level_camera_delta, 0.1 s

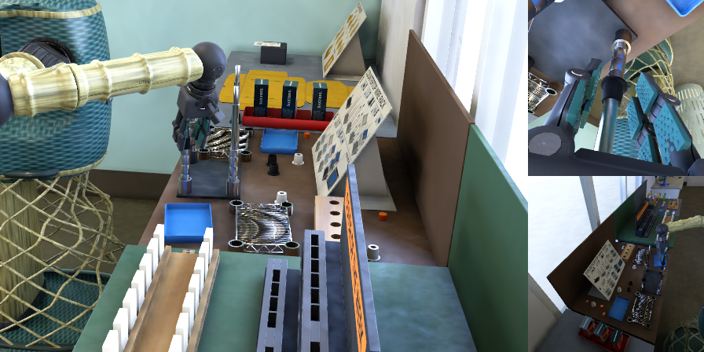R -153 589 1675, -20 91 37, -88 0 -47, 40. Base. Camera 753, 2 38 93, 100 -5 0

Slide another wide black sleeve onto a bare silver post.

R506473488 B500500500
